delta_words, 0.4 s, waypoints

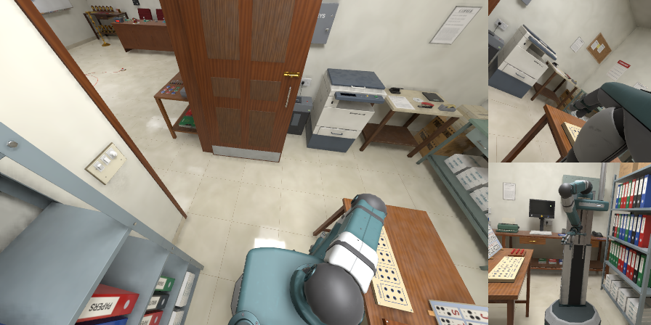R 386 925 213, 32 88 35, 65 -47 59, 96, tips 15 -12 123, 21 106 124, 4 106 125. Base. Camera 1103, 0 78 63, 100 0 0

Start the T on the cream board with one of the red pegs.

R near 1 tipaway 0 B499500454
